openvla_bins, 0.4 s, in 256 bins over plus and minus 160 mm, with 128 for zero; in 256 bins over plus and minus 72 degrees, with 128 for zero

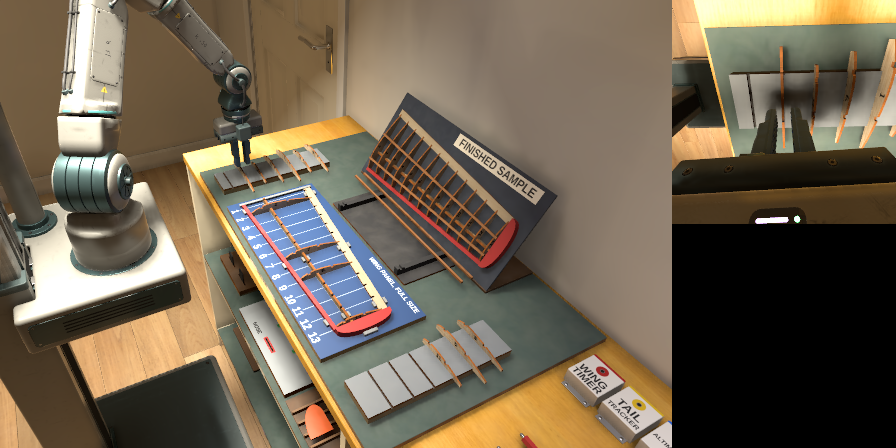R -240 -164 1374, -1 79 61, 85 -32 42, 15. Base. Camera 801, 2 -79 -62

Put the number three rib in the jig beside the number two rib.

125 132 135 128 131 131 35 128 128 128
